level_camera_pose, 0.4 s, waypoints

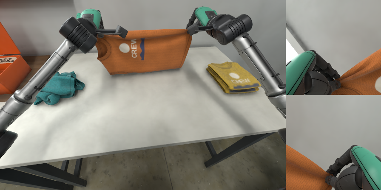R 205 194 561, -10 72 68, -9 -69 72, 0, tips 17 37 125, 22 51 126, 8 50 126, -12 47 122, -28 49 109. L -164 195 510, -9 73 68, 11 68 -72, 0, tips 15 -38 125, 21 -53 126, 3 -52 126, -12 -48 122, -27 -49 109. Base. Head -4 36. Camera 422, 1 74 67, 100 -1 0
R551549390490572568491431572000t500500500i500500500m500500500r500500500l500500500 L459549377491573568511568428000t500500500i500500500m500500500r500500500l500500500 B500500500 E500500

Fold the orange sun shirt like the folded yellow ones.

R552556382489571570491429570000t503537480i496476488m497489494 L460556369491571570509571430000t505462479i497523488m502512493l500499500 E499503
